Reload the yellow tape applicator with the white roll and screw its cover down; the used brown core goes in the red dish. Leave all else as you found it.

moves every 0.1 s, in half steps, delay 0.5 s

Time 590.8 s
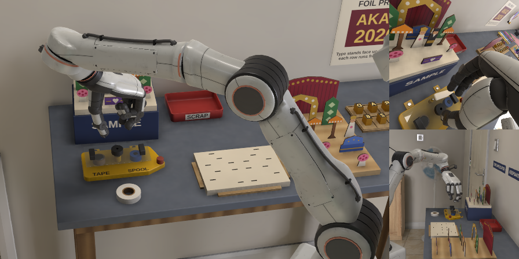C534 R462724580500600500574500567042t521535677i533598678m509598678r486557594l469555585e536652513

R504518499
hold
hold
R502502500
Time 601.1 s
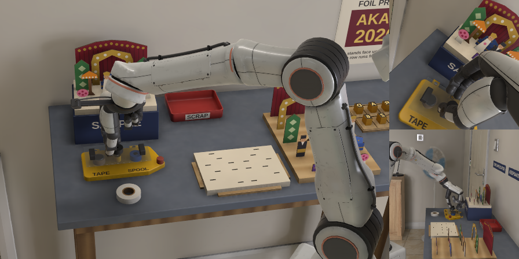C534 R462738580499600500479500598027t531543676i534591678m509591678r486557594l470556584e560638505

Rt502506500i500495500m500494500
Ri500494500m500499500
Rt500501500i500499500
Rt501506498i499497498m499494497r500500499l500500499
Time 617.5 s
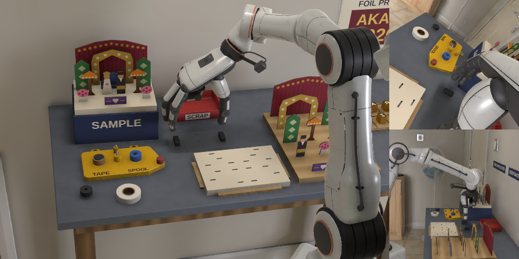C534 R513732602500600500402500482105t521507677i534633678m509632678r486557593l469555585e578638519

R407498468500528502500t500508500i500488500m500488500
R402498479500528502500t500499500i500499500m500499500
R401498487501526504500t500505499i500497499m500498499r500500498l501500498
R400498492501524504500t500501500i500496500m500496500r500500501l501500500
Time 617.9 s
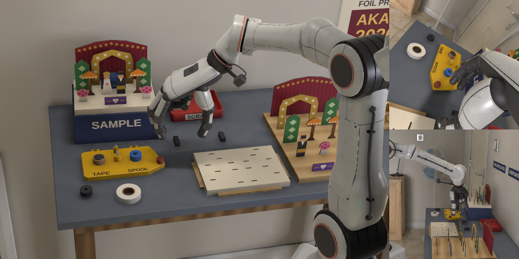C534 R502731585501600500400501500074t521522677i534617678m509616678r486557593l469555585e581634504

R400500492502526502500t500503500i500496500m500496500r500500501
R404508493502524502500t500502500i500497500m500497500l500500501
R421526495503520504500t500506499m500498499r500500499l500500499
R443542496503514504500t500499500i500500501m500499500r499500500l500501500
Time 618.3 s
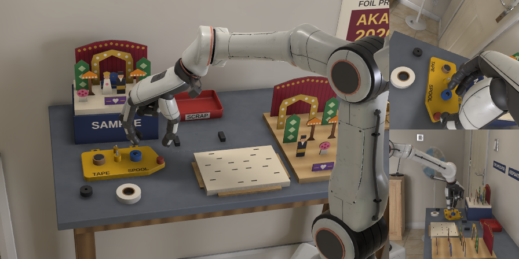C534 R482731578502600499402502522052t521530677i534604678m509603678r486557593l469555585e579634501

R473548498503508504500t500502500i500499500m500499500
R494546501t500508499i499495499m500496499r500501497l500501497
R502536502t500500501i500498499m501500500r501500500l500499500
R504524501500500500500t500497501i500501501r500500501
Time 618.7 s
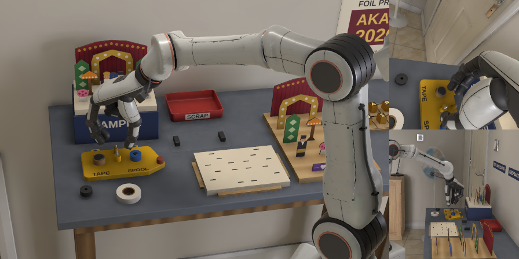C534 R460731576501600499408502540047t522532676i534601678m509600678r486557594l470555585e569636506

Rr500500502
Rt500498500m500501501
hold
hold
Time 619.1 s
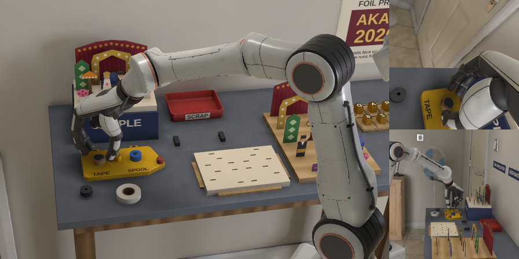C534 R452741575500600500411500546040t522537676i533598678m508598677r486557593l470556584e563638509

Rt500506500i500494500m500496500
Ri500493500m500495500
Rt500506500i500493500m500494500
Rt500505500i500493500m500495500
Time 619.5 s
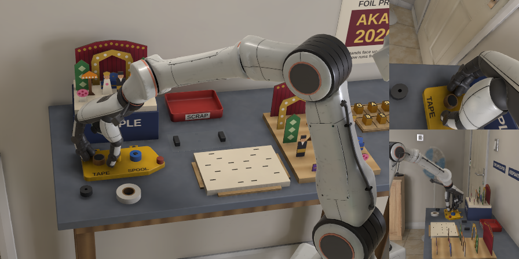C534 R453744576500600500411500546044t521534677i533599679m509599678r486557594l469555585e562639510

Rt500504500i500493500m500494500
Rt500504500i500493499m500494500
Rt500505500i500498499m500499500
Rt500502499i500496499m499498499
Rt500507498i499494499m499496498r500500498l501501498
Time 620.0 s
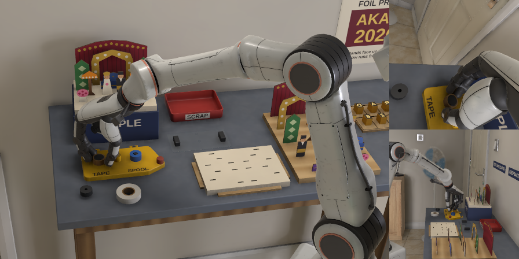C534 R453744576500600500411500546031t522540677i534592679m509593678r486557594l469555585e562639510

Rt501511497i499491498m499493497r500500496l501501496
R502494500t501512497m500493497r500500496
R502482500i498491497m500492497r500500496l501501496
R502468500t501512497r500500496l501501496
R502456500t501510497i498492498m500493498r500501496
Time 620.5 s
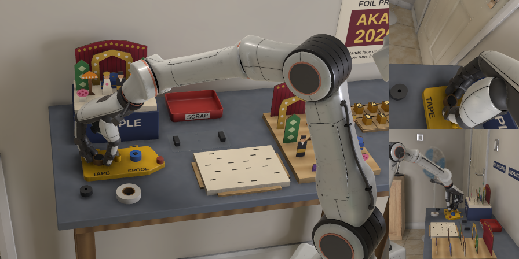C534 R452744576500600500411500546024t522544677i534588679m509591679r486557594l469555585e562639510

R514454502t501508498i499494499m500495499r500501496l500501497
R544460508502502502500t501509498r500501496l500501497
R573468516506502501500i499495498r499501496l500501497
R594482519506502501500r499501497l500501497
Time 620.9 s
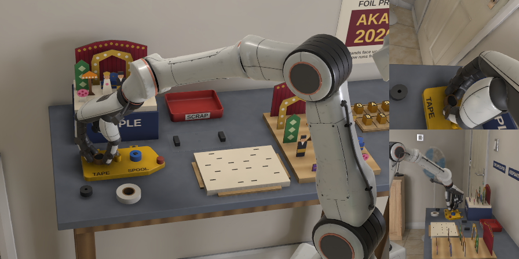C534 R452743576500600500411500546022t521545676i534586679m509590678r486557589l470556580e562638509

R602494520506502501500t502511497i499494498m500495498r499501497
R604500522506502501500t502513497r500502498l500501498
R602500522506502499500t502514496i499493498m500494497
R602502522504502499500r500502499
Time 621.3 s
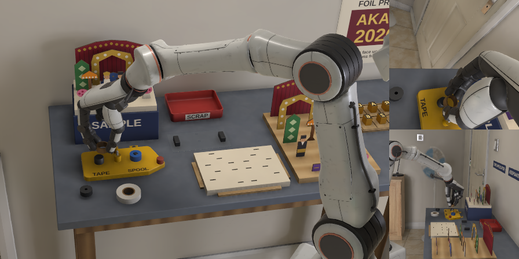C534 R456734577500600501412499547022t521544677i534585679m509589678r486558584l470558576e567636506

R601500526504502499500
R598500535506502499500
R589500546508502499500
R575502562508502499500
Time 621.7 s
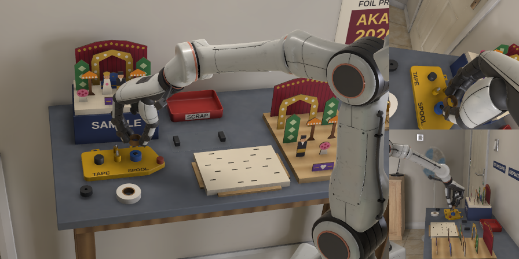C534 R477731581497600506413495548022t521544677i534585678m509589678r486559580l469559573e581633498

R562502580508504499500
R539502592508504499500
R520500598506502501500
R504500600506502501500
